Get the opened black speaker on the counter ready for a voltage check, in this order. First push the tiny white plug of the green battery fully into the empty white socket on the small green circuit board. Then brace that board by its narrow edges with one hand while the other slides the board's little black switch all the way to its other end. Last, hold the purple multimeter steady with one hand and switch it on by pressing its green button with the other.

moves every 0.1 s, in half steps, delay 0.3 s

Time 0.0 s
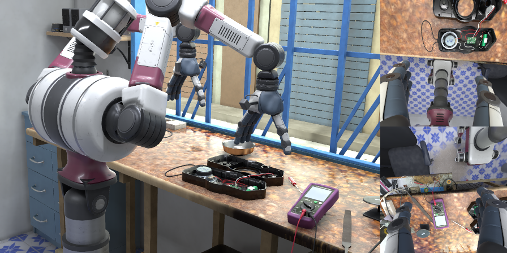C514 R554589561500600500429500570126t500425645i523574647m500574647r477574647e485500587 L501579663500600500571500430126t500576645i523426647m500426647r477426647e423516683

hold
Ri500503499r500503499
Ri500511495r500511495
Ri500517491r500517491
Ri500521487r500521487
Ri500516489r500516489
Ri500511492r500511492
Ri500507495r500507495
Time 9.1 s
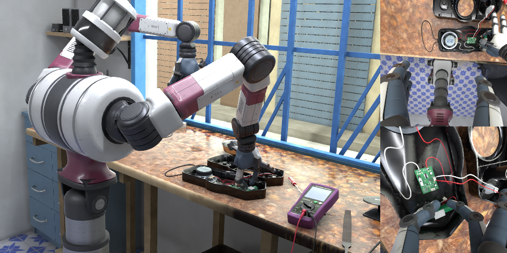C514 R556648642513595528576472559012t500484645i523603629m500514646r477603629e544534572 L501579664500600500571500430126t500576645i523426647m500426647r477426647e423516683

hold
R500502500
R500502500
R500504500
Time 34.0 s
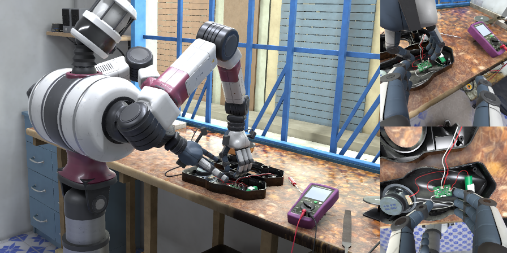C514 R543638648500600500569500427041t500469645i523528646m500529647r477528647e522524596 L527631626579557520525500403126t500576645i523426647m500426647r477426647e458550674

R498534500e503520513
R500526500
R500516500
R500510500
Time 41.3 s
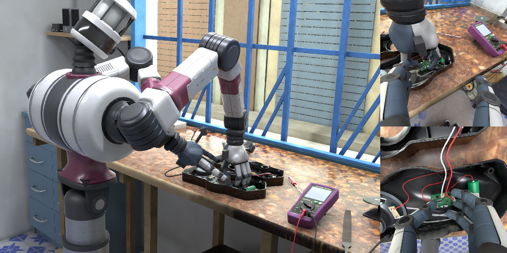C514 R544650648501600499569498427032t500477645i523524647m500527647r477511643e524532601 L527631626579557520525500403126t500576645i523426647m500426647r477426647e458550674

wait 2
L512508503
L524518503
L536528506
L545534508500498500500
L549538509
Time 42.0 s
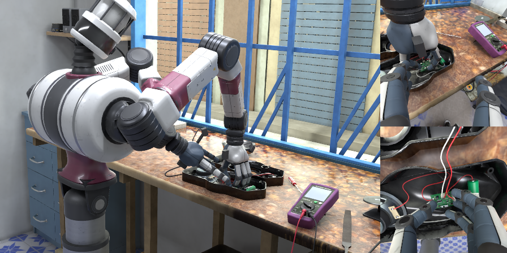C514 R544650648501600499569498427032t500477645i523524647m500527647r477509643e524532601 L528632626579557520525500403126t500576645i523426647m500426647r477426647e458551674

L549538509
L541532507
L531524507e506534501
L521518505e503536507
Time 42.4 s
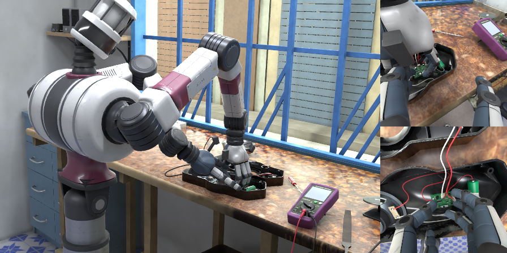C514 R544650647501600499569498427032t500477645i523524647m500527647r477509643e524532601 L538640628579558521526500403126t500576645i523426647m500426647r477426647e461557671

L516514503e500536510
L512510503
L510506502
L508502500
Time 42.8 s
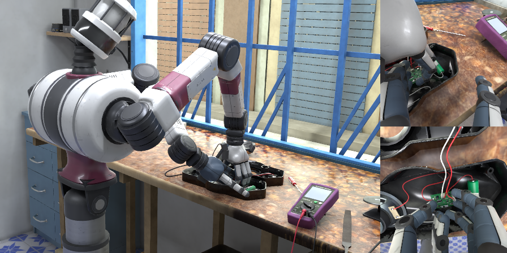C514 R544650648501600499569498427032t500477645i523524647m500527647r477509643e524532601 L545645629579558521526500403126t500576645i523426647m500426647r477426647e463565671

L507500497
L507500497
L509500496
L509502496r500503501
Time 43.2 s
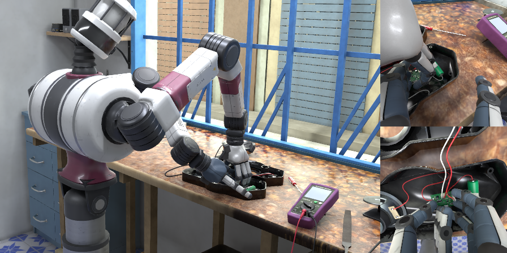C514 R544650647501600499569498427032t500478645i523524647m500527647r477509643e524532601 L547646629579558521526500403126t500576645i523426647m500426647r477425646e463568671

L507502495e499514504
L507502495r500506503e498526508
L507502495r500508503e499522506
Lr500510504e499516504
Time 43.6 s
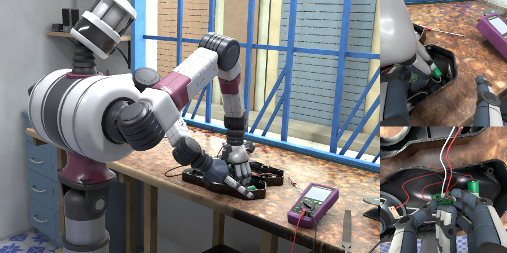C514 R544650647501600499569498427032t500478645i523524647m500527647r477509643e524532601 L548646629579558521526500404126t500576645i523426647m500426647r477422645e464568670

L505500497r500512505
hold
Lr500511505
L503502497r500512505
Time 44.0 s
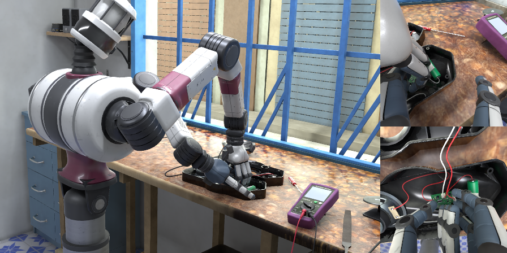C514 R544650647501600499569498427032t500478644i523525648m500528647r477509643e524531601 L549646628579558522527500404126t500576645i523426647m500426647r477422645e464572671

Lr500513505
Lr500514505
Lr500515505
Lr500515505
L500500500r500516505
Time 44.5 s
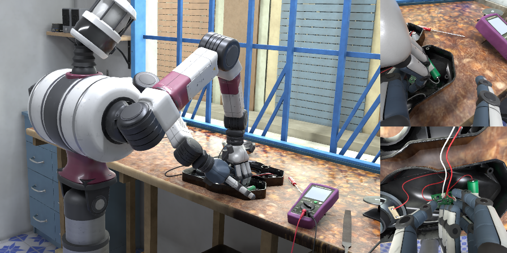C514 R544650647501600498569498427032t500478644i523525648m500528647r477509643e524532601 L549646628579558522527501404126t500576645i523426647m500426647r477423645e464572671

L498498502
L491494502r500515505
Ri500483495m500483496 L484490500r500514505
R500500500t500516494i500487496m500487497r500504501 L468480495
R500498500t500503498i500496498m500494498r500511502 L453468490500500500500r500506502
R500498500500500500500t500494500i500501499m500499499r500515503 L443458488r500502500
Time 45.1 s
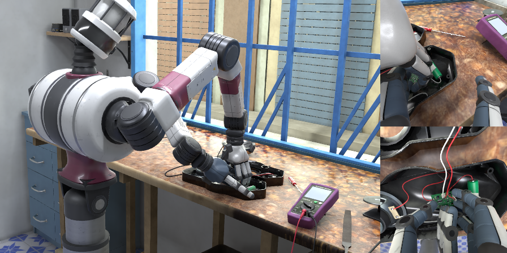C514 R544650647501600498569498427032t500478644i523525648m500528647r477509643e524531601 L548645629579558522526501404126t500576645i523426647m500426647r477429647e463571672

R500494500t500493500i500502499r500514502 L442456485500500500500r500492497
R500490500t500493501i500503500 L446460486500504498500r500489496
R500486500t500496501 L456464488502508498500r500490497
R500480500 L470474489504514499500
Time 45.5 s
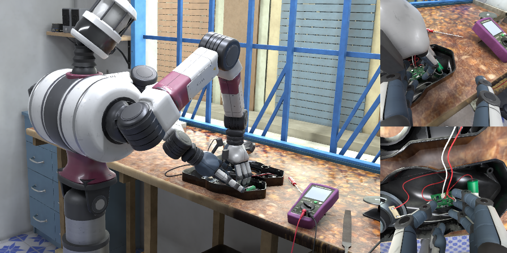C514 R544650647501600498569498427032t500477644i523524647m500527647r477518645e524531601 L539639627579557521526500403126t500576645i523426647m500426647r477438651e461566675

R500472498 L483482492507520497500
R503462497 L497492495507526495500
R508450493t500496500i500504500m500505500r500504500 L507500497507530495500
R517434487t500488500i500513500m500513500r500512500 L511502498510534494500
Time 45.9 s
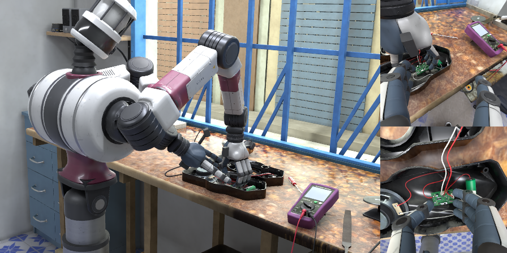C514 R544647647501600499569498427038t500471645i523527647m500527646r477527646e523529599 L529631624581556517520502402126t500576645i523426647m500426647r477427647e458559679

R525424481t500480500i500521500m500520500r500520500 L513502499510536494500
R534430468502498498500t500474500i500526500m500525500r500525500e508464444 L515504499510536494500
R546448457505496497500t500474500i500526500m500527500r500527500e518470438 L516504500510534494500
R559470445505494495500t500478499i500520499m500521500r500520500e524480438 L517504498510534494500
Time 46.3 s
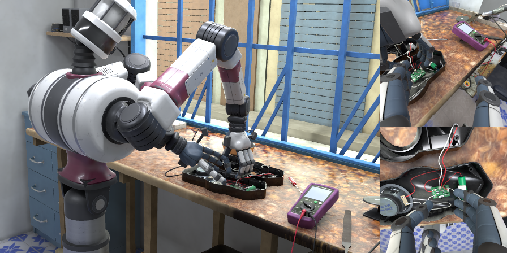C514 R545638646501600499569498427042t500469645i523529647m500529646r477529646e522523594 L530630623585553505501506400126t500576645i523426647m500426647r477426647e454556683

R569488437508494493500 L515502499510536494500
R572496432508494493500 L515504499509536496500
R574496432508494492500i500502500r500502500 L515502499509534496500
R574496432510494492500 L516502500510534494500
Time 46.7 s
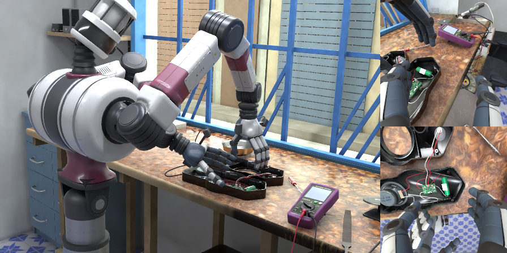C514 R555624637503600502571499429104t500440646i523561647m500561647r477561647e525516581 L533631622586549483473516405126t500576645i523426647m500426647r477426647e450556687

R572496432510494492500e533506425 L516502500510534494500
R572496432508494492500 L517504498510534494500
R573498430508494493500 L517504498510536494500
R572498434508494493500 L515502499510536494500
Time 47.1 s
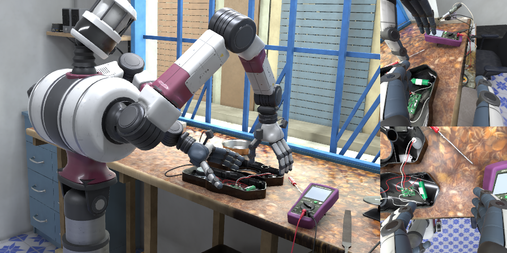C514 R571623622508599509574500433115t500434645i523566646m500566647r477566647e531515566 L536631621581547465450524417126t500576645i523426647m500426647r477426647e447558691

R569500437508494492500 L515502499510534494500
R563508446508494493500e525530442 L515502499507532495500
R554518459e526534457 L515502499507528495500
R542528475502500498500e523532480 L512502501507522495500
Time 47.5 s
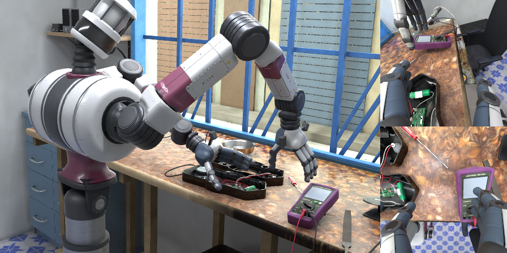C514 R587623607513598516577501436116t500433645i523566647m500566647r477566647e537518550 L540632620571547448431532435126t500576645i523426647m500426647r477426647e445564694

R532530485500500498500e517526496 L506502499505516497500
R521526490e514520501 L502500498
R513516495e510514500 L502500498500504500500
R509510496
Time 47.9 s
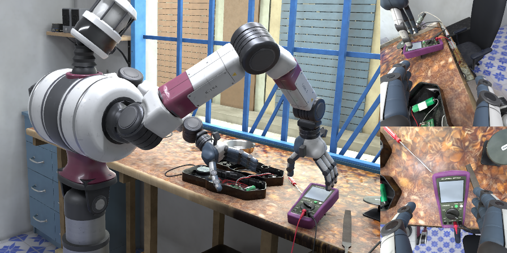C514 R598626598515597521579501439116t500433645i523566647m500566647r477566647e542525540 L543633620561548437421538453126t500576645i523426647m500426647r477426647e446571695

hold
hold
R500500500
hold
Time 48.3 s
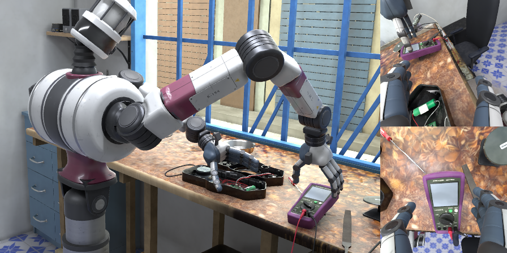C514 R602630596515597521579501439116t500433645i523566647m500566647r477566647e545529540 L543633620558548434419539457126t500576645i523426647m500426647r477426647e446573695

hold
R502508502t500503500i500497500m500497500r500497500
R503516505t500510502i500496501m500497501r500496501
R505522505t500502500i500497500m500498500r500498500
R507526506t500509502i500495501m500496501r500496501
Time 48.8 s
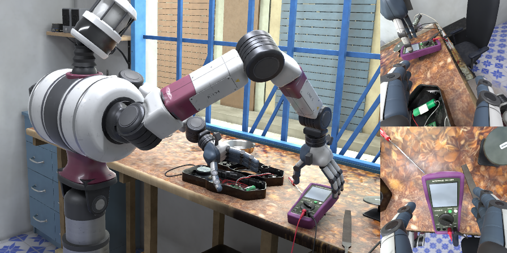C514 R602631596515597521579500439116t500433645i523566647m500566647r477566647e545529540 L543633620558548434419539457126t500576645i523426647m500426647r477426647e446573695

R507530508t500520502i500489502m500490502r500490502
R505528507500500498500t500501499i500497499m500498499r500497499
R505522505t500497498i500498499m500500499r500499499
R503518503t500489498i500504499m500501498r500500498
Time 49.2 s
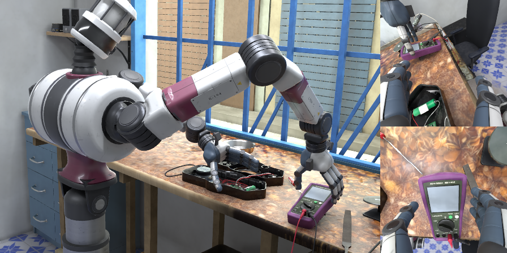C514 R603636597515597520579500439104t500440646i523561647m500562648r477562648e547531542 L543633620558548435419539457126t500576645i523426647m500426647r477426647e446573695

R503510503m500498499r500497499 L500500500
R502504502m500497500r500496500
Rm500496500r500495500
R498500500t500499500m500495500r500495500
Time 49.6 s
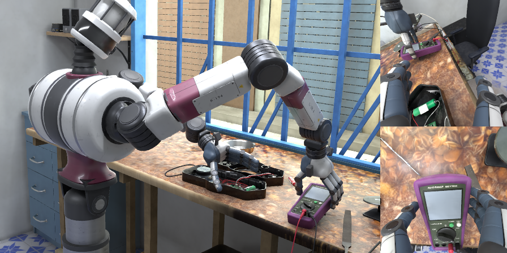C514 R604640598516597520579500439101t500440646i523558647m500559647r477558647e548534545 L543633620558548435419539457126t500576645i523426647m500426647r477426647e446573695

Rr500495500
Rt500511501i500497500
Rt500527501i500488502m500490501r500489501
Rt500541497i500480501m500482500r500482500
R500500500500502500500t500539495i500481501m500480500r500480499
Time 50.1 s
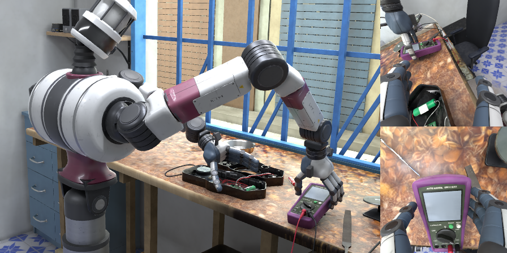C514 R604641598516597521579500439101t500436645i523561647m500554647r477553646e548535545 L543633620558548434419539457126t500576645i523426647m500426647r477426647e446573695

Rt500539494i500482500m500476499r500476499
Ri500481500r500475499
hold
hold
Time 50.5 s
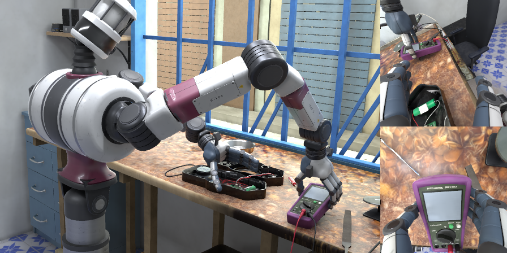C514 R604641599516597520579500438089t500446646i523554648m500553647r477551647e548535545 L543633620558548434419539457126t500576645i523426647m500426647r477426647e446573695

hold
R498496502 L508500492
R497490503 L516500481
R492484507 L523502468
R485482513 L531502462500498498500
R469484530 L534500458
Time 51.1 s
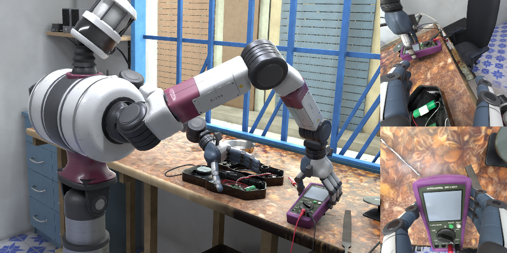C514 R604640599516597520579500438089t500447646i523554648m500553647r477551647e548534546 L544633619558548434419539457126t500576645i523426647m500426647r477426647e447573694

R453486547 L536500457
R442492557e480474545 L536504459
R438498560e481480549 L533506462
R444504551 L528506467502498500500
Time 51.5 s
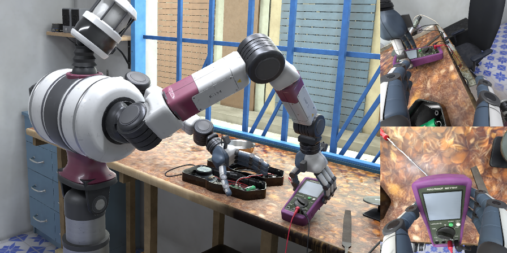C514 R599638603517596521579500438089t500446646i523553648m500553647r477551647e546531548 L551633610559548435419540456126t500576645i523426647m500426647r477426647e453574687

R456506542 L523508472
R472510525 L519510478
R485514513502500502500 L518512482
R492512507 L516512483
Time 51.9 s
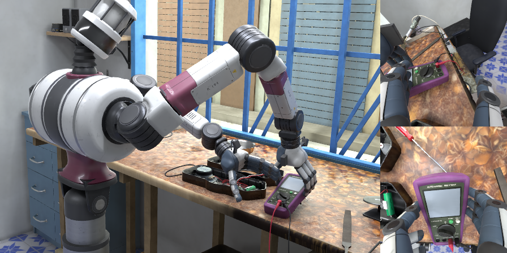C514 R587638615517597520579499438089t500446646i523553648m500553647r477551647e542526559 L558634602559549435419540456126t500576645i523426647m500426647r477426647e460575678

R495510503 L514512485
R495512503 L510510490
L507508495
L505504497
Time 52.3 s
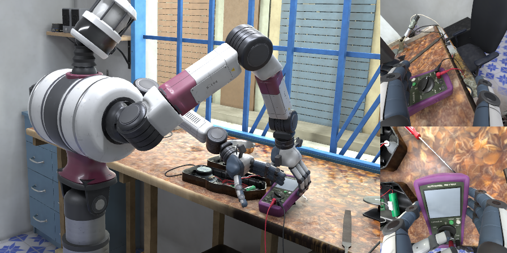C514 R585639618517597520579499439088t500447646i523553648m500553647r477552647e541525564 L561637598559549436419540456126t500576645i523426647m500426647r477426647e463578673

hold
hold
hold
hold
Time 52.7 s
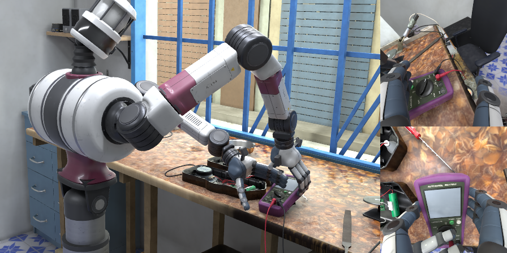C514 R585639618517597520579499439088t500448646i523554648m500554646r477552646e540525564 L562638596559549436419540456126t500576645i523426647m500426647r477426647e464579670

hold
L502500502
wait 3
L502502502
L503506503
L505508503
L505508503498502500500
L505510503
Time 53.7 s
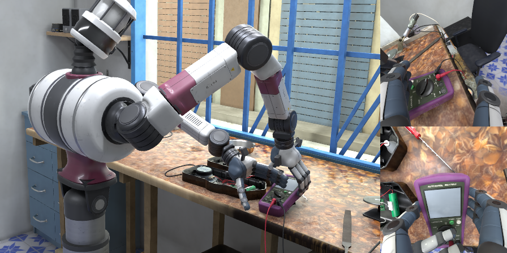C514 R585639618517597520579499439088t500448646i523554648m500554646r477552646e540525564 L563638597559549436419540456126t500576645i523426647m500426647r477426647e464579670

L505510505e498520500
L503508503e498520502
L503510503
L503508503
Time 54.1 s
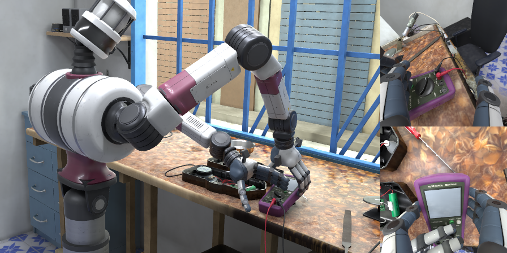C514 R585639618517597520579499439088t500448646i523554648m500554646r477552646e540525564 L564640597558548435419540457126t500576645i523426647m500426647r477426647e464583670

L502508502
L502508502
L502508502
hold
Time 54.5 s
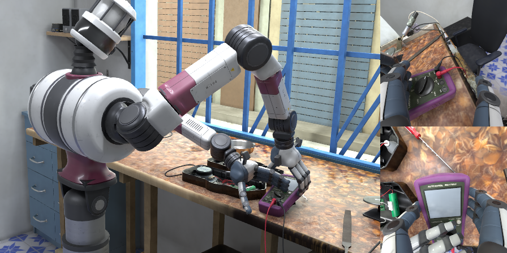C514 R585639618517597520579499439088t500448646i523554648m500554646r477552646e540525564 L564642597559548435419540457126t500576645i523426647m500426647r477426647e464586670

Lr500501500
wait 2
L502500502
L500494502r500502501
L495484503
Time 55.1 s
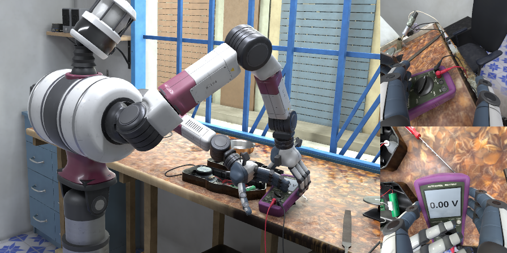C514 R585639618517597520579499439088t500448646i523554648m500554646r477552646e540525564 L564642597559548435420541457126t500576645i523426647m500426647r477425646e464587670

L490476506
R498508502 L477464522
R500502500 L460458540r500499500
R500494498 L450454552
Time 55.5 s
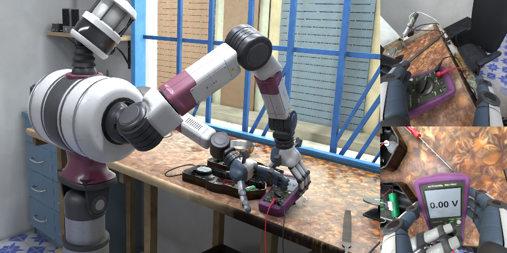C514 R585639618517597520579499439088t500448646i523554648m500554646r477552646e540525564 L564640598559548435419540457126t500576645i523426647m500426647r477427647e464585670

R503488495 L445452555
R516484485 L447454554
R528486473 L453460547
R542492460 L463468537
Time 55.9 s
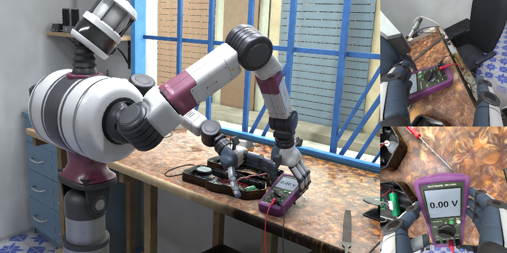C514 R585639618516597520579499439088t500447646i523554648m500553647r477552647e540525563 L555631607559548435419540456126t500576645i523426647m500426647r477426647e458575680

R552494450 L474478527
R555494447 L486488515
R552498448e521524453 L493496505
R544504457e518524463 L498498502
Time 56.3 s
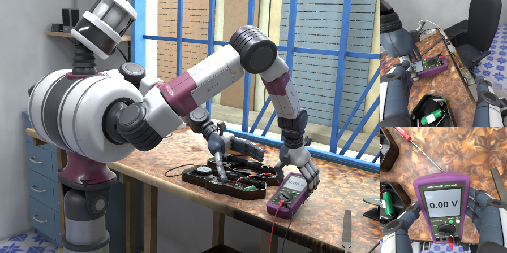C514 R591637611516597521579500438088t500447646i523553648m500553647r477552647e542526557 L546622616559548435419540456126t500576645i523426647m500426647r477426647e449566691

R534508468e513520478
R518510482e508514492
R508512492e507512497
R503510495
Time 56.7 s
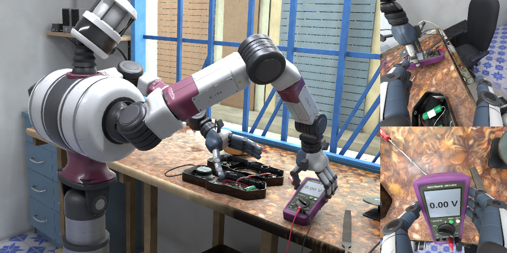C514 R602637601516596521579501438088t500447646i523553648m500553647r477552647e546531546 L544621618559548435419540457126t500576645i523426647m500426647r477426647e446564693

R503508497
hold
R500504498
hold
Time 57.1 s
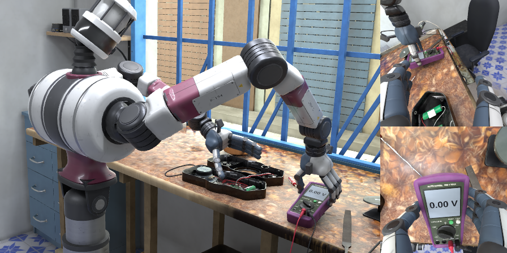C514 R604639599516597520579500438088t500447646i523553648m500553647r477551647e548534545 L544621618559548435419540457126t500576645i523426647m500426647r477426647e446564693

Rt500539494i500483499r500476498
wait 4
L500500498
hold
hold
hold
R500498500500500500500
hold
hold
